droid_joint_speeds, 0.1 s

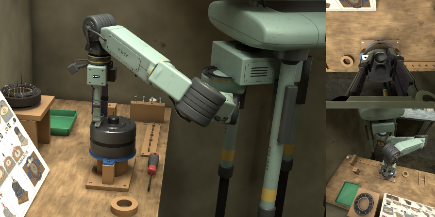R joints -59 108 62 115 61 106 -41, 600 -22 192, 0 -1 -100, -41 -91 1, 32. Torso joints 597. Base. Camera 954 1372 768, -34 -87 -36, -94 34 6

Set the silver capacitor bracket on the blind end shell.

[-0.01, -0.02, 0.02, 0.04, 0.02, -0.03, -0.01, 1.00, 0.000, 0.000, 0.000, 0.00]
